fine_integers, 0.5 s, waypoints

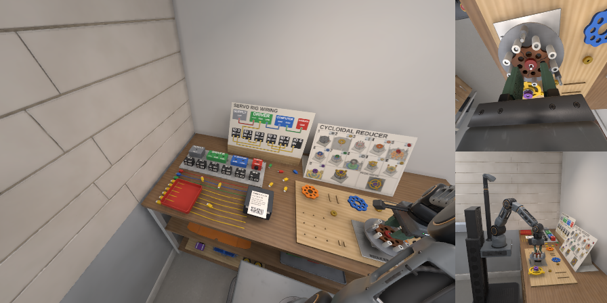R 411 -296 130, 0 0 -100, 100 5 0, 33. Base. Head 18 42. Camera 19 192 697, 71 23 -67, 31 -95 0
41133,-29553,13011,21699,22710,-25,3297,0,0,0,3128,7333

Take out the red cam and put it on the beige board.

41037,-29594,10093,21320,23111,-26,2997,18,-1,-1,3122,7334
